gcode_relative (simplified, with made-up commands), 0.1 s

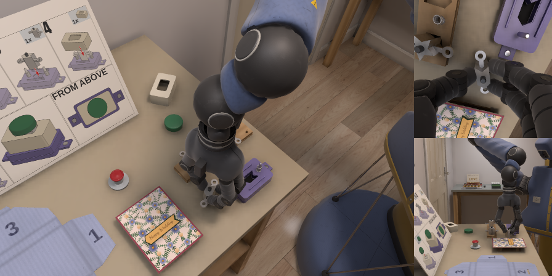R 703 114 45, -1 0 -100, -82 58 0, 12, tips 0 -19 176, 15 15 178, -15 16 178. Base. Camera 745 438 665, -5 -59 -81, -100 0 6

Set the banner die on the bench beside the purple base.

G91 G1 X-0.4 Y-0.6 Z1.4 A0.0 B0.0 C0.0 S11.3
M100 (thumb) 0.0 -4.1 1.0
M100 (index) 0.0 3.0 1.0
M100 (middle) 0.0 3.1 1.1
